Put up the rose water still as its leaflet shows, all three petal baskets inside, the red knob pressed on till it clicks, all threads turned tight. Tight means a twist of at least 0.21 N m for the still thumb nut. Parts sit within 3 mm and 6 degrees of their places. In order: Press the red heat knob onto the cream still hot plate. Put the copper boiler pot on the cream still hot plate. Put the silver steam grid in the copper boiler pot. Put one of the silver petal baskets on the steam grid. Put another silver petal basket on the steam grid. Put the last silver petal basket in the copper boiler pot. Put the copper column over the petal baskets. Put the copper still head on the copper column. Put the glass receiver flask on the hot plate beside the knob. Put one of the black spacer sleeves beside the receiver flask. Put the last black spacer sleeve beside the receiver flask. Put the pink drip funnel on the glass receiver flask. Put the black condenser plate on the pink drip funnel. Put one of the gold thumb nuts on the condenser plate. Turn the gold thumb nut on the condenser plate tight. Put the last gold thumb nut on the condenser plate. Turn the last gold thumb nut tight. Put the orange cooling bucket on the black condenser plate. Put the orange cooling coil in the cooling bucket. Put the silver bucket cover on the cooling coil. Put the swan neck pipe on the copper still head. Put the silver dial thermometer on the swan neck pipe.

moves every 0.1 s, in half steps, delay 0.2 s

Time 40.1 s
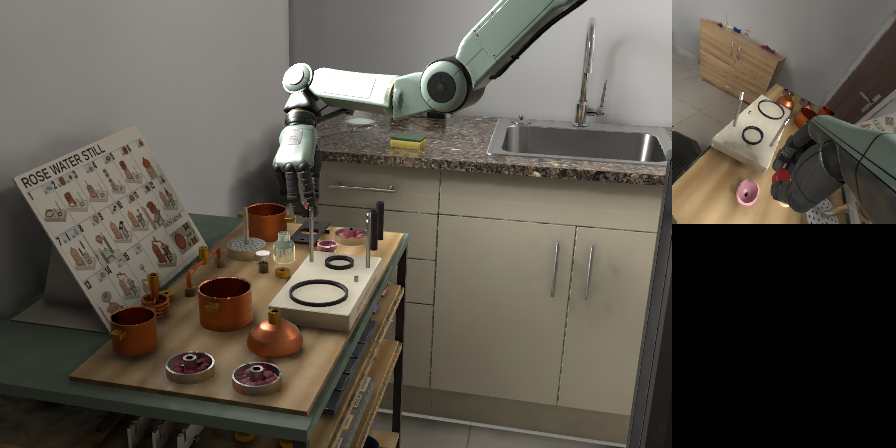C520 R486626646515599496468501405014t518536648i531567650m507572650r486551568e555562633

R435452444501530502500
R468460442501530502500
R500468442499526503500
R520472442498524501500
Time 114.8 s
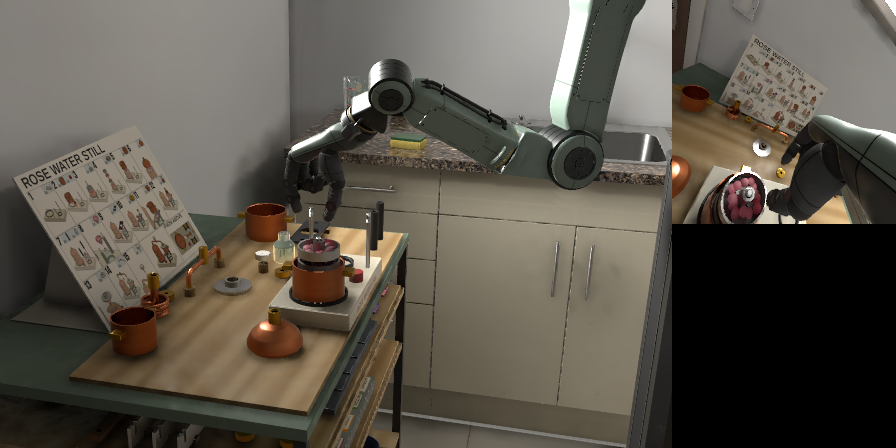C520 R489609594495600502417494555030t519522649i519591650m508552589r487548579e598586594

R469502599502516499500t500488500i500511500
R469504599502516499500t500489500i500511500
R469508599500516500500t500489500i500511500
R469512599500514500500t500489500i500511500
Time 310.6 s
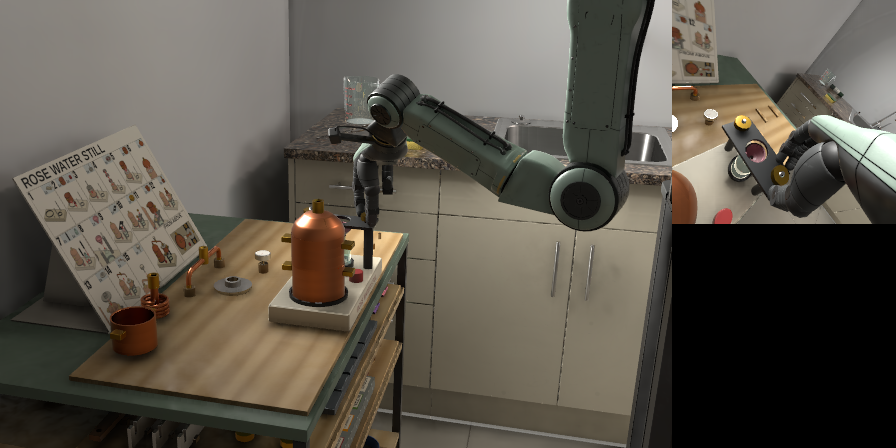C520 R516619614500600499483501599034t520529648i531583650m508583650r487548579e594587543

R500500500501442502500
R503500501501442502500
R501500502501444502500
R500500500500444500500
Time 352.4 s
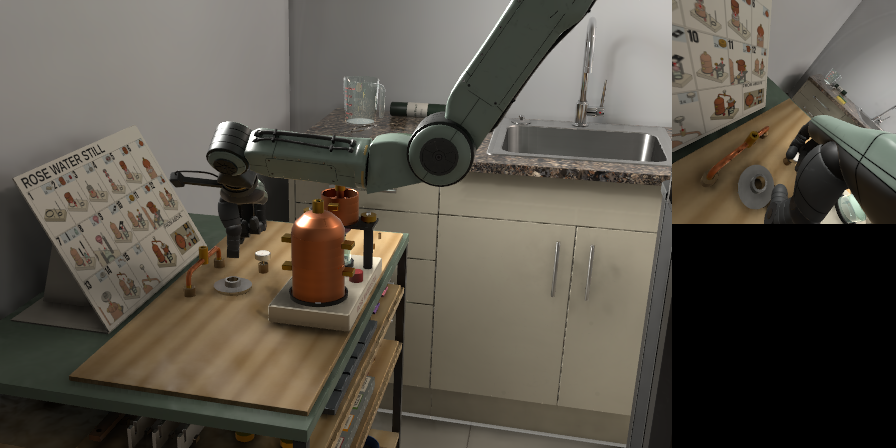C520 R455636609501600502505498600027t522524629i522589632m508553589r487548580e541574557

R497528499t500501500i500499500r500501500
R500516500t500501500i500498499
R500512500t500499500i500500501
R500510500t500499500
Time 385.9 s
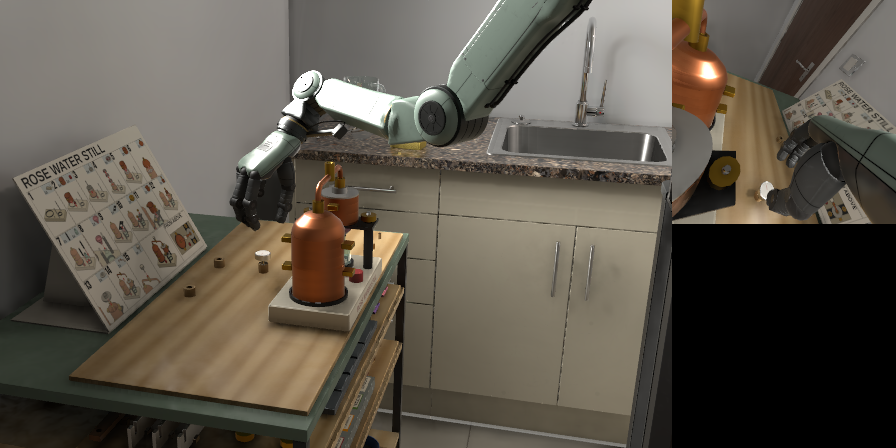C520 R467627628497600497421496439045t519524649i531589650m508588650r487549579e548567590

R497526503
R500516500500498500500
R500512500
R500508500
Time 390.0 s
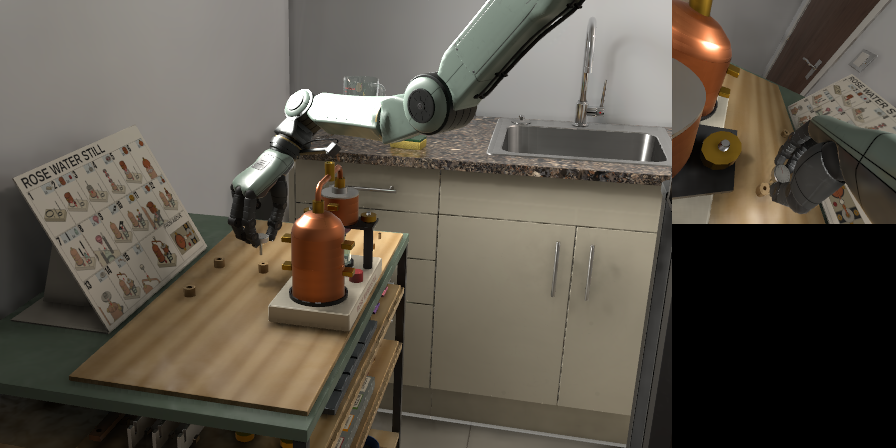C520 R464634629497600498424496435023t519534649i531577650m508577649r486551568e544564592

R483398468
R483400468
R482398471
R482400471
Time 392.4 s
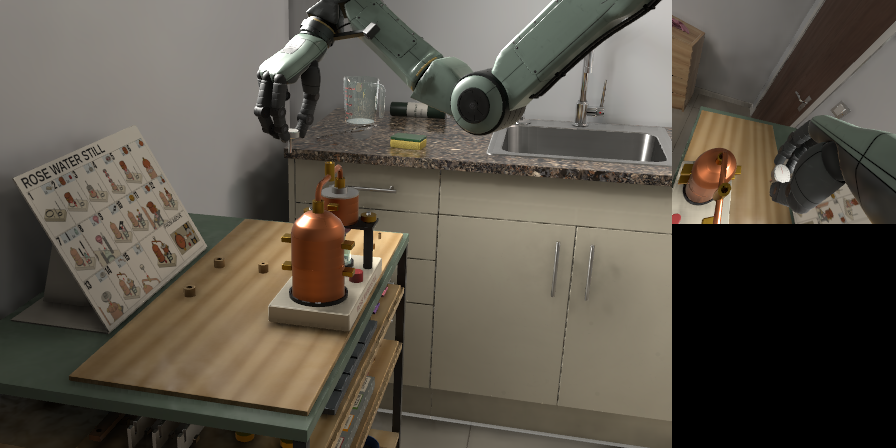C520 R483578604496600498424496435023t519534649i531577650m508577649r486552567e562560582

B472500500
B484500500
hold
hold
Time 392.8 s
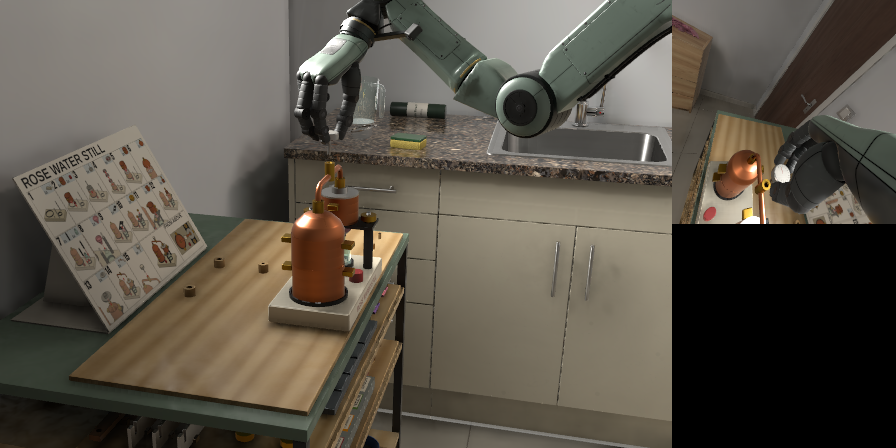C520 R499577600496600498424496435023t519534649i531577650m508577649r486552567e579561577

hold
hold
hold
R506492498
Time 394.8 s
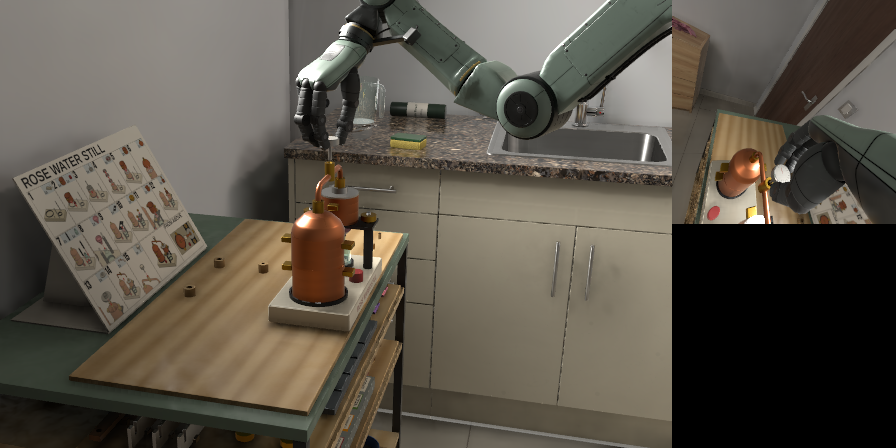C520 R498580600498600498422497437023t519534649i531577650m509578650r486552567e580561576

R500508500
R500508500
R500508500
R502510499
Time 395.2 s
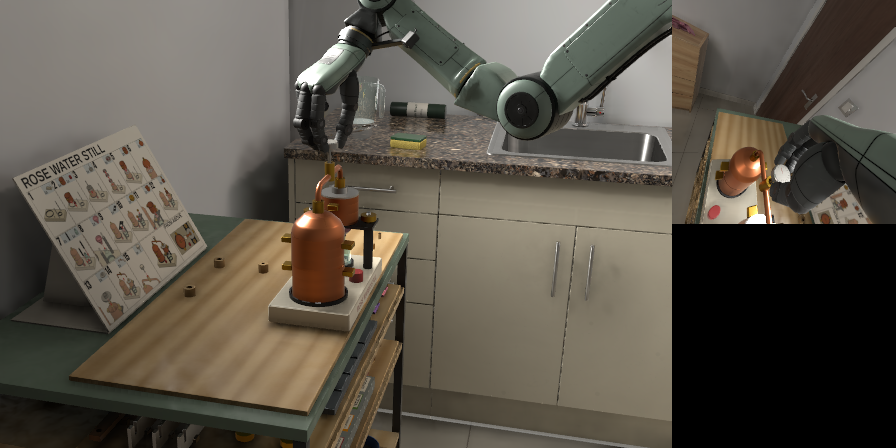C520 R498581600499600498422498438023t519534649i531577650m509578650r486552567e580561576

R502512499
R500510500
R500510500
R500510500
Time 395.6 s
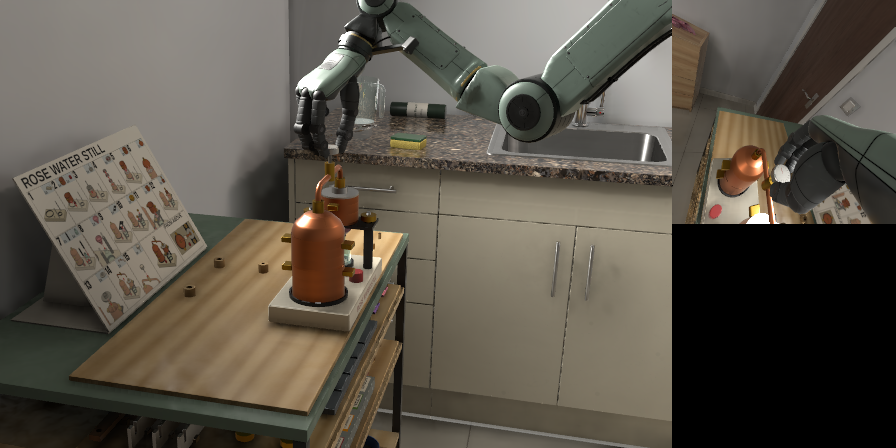C520 R498584600499600498422498438023t519534649i531577650m509578650r486552567e581562576

R500508500
hold
hold
Rt501506499i499495499m500498499
Rt501500500i500499500m500499500
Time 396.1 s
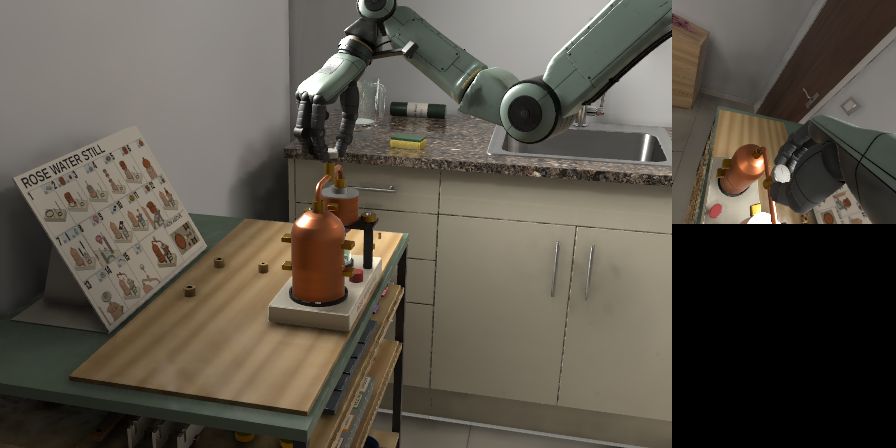C520 R498585600499600498422498438023t519534649i531577650m509578650r486552567e581562575

Rt500499500i500501500m500501500
hold
Rt500500499i500501500m500502500
Rt500499500i500502500m500502500
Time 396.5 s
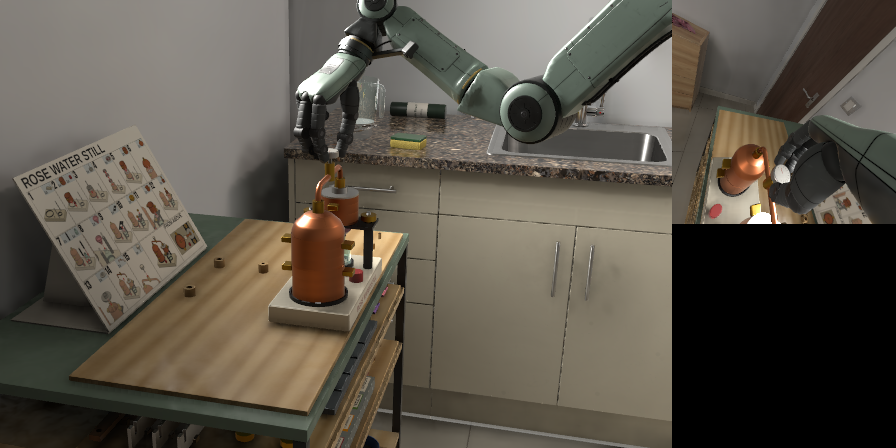C520 R498585600499600498422498438026t519532649i531577651m509578650r486552567e581562575

Rt500495500i500506500m500505500r500500501
Rt500493500i500509499m500506500r500498505
Rt500496500i500506499r500499506
Ri500502499r500499506
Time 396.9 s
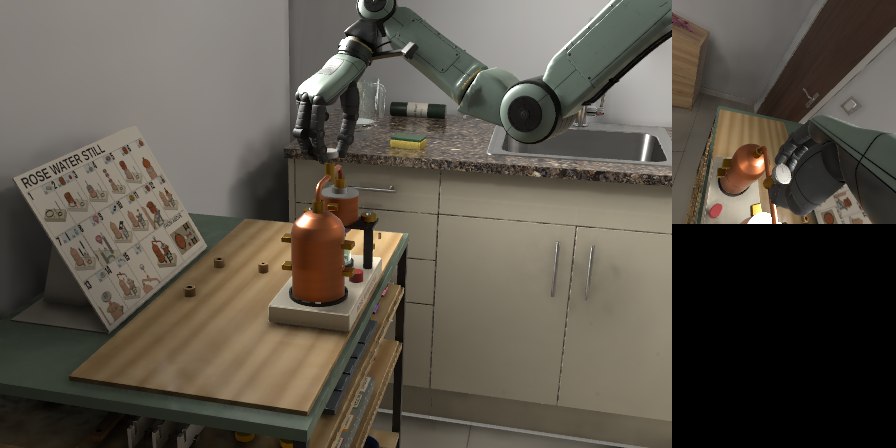C520 R498586600499600498422498438030t519531649i531580651m509581650r486552567e581562575

Ri500499500r500499507
Rm499500500
Rr500498505
hold
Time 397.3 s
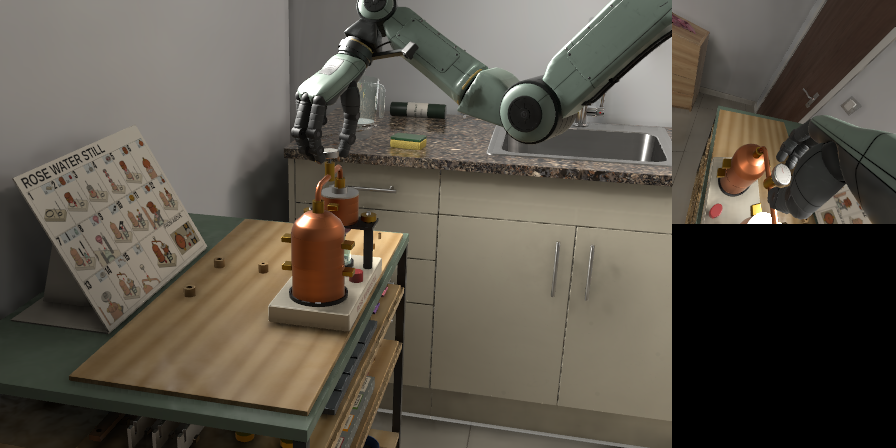C520 R498586600499600498422498438039t519527649i531586650m509585650r487550575e581562575

hold
R500488500
R499474498500502500500t500498500i500502500m500502500
R497460493500506500500t500495500i500505500m500505500
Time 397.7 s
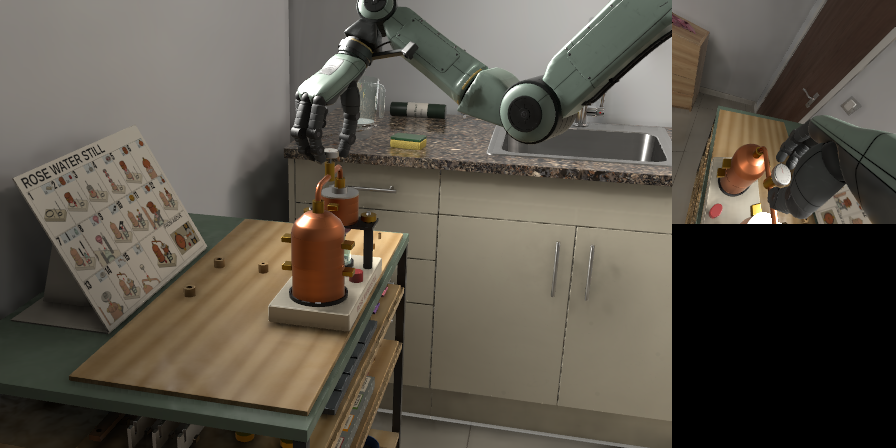C520 R498586600499600498422498438039t519527649i531585650m508585650r487548579e581562575

R495448483500512500500t500491500i500509500m500509500
R493436473501520497500t500489500i500511500m500510500
R492428464501524497500t500489500i500511500m500511500
R492430464502524499500m500507500
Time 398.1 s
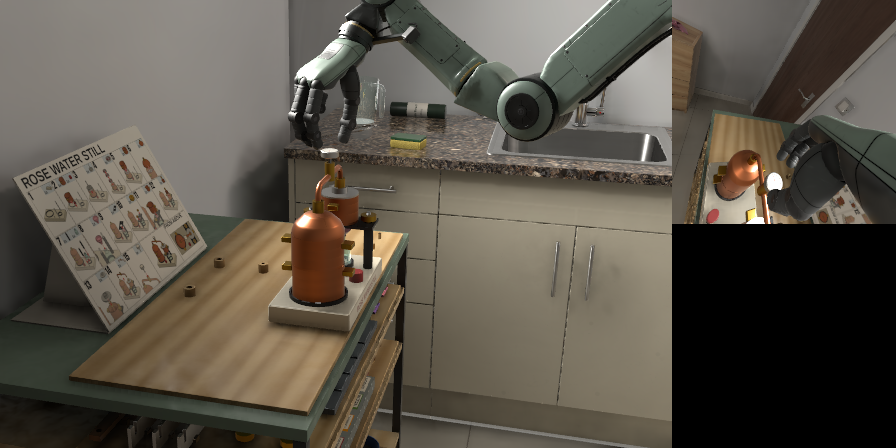C520 R497577598499600498419498441048t519523649i531590650m508590650r487548580e580561575

R492438469502522499500
R493450477502518499500
R495460483500514500500
R495472487499510498500
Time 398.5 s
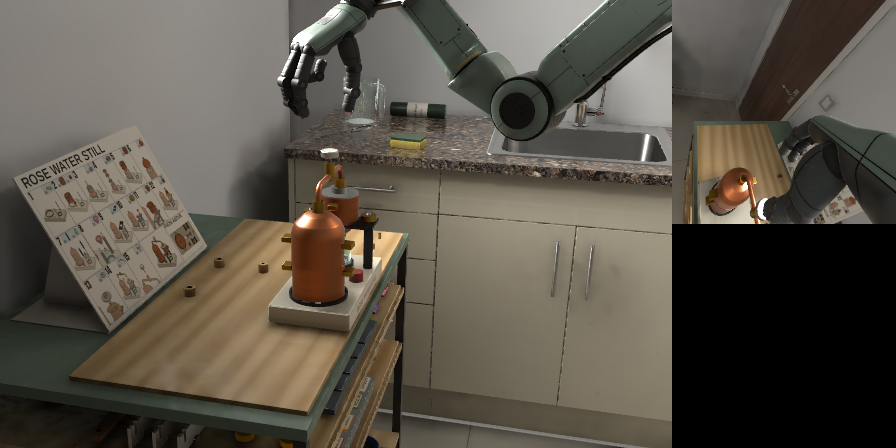C520 R496564592499600499411499455068t519513649i531600650m508600650r487548580e576560572

R496484491499506498500
R498496496
R500504500
R503508501
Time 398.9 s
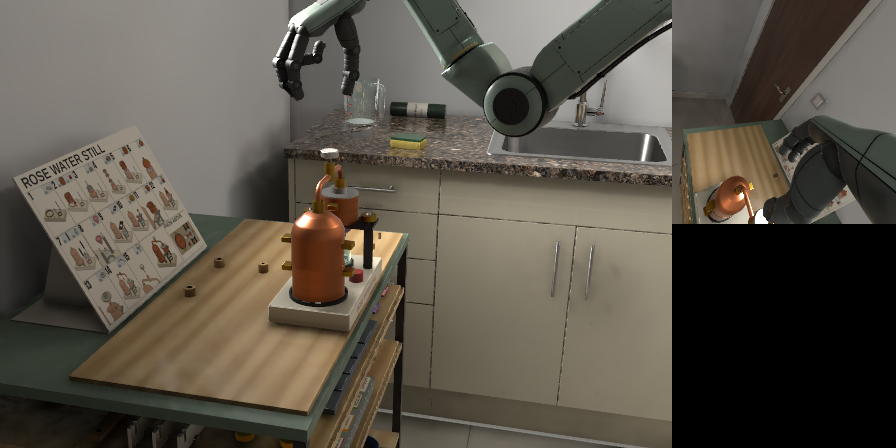C520 R494556588500600500406500465069t519512649i531601650m508601650r487548580e573558571

hold
R500502500
hold
hold
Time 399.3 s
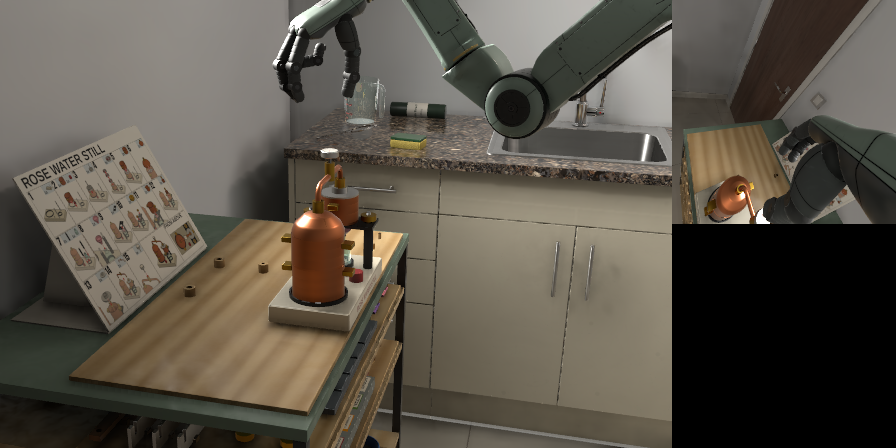C520 R495557588500600500406500465069t519512649i531601650m508601650r487548580e574559571

hold
hold
hold
hold
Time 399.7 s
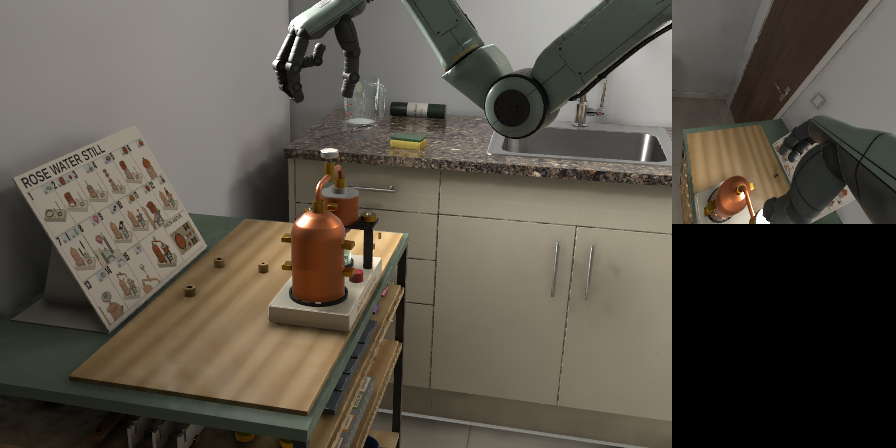C520 R494557588500600500406500465069t519512649i531601650m508601650r487548580e574559571

hold
hold
hold
hold
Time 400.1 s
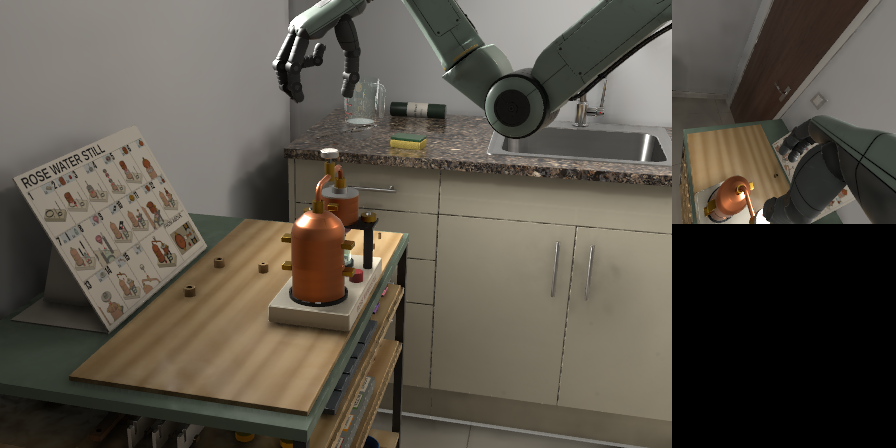C520 R494557588500600500406500465069t519512649i531601650m508601650r487548580e574559571

done
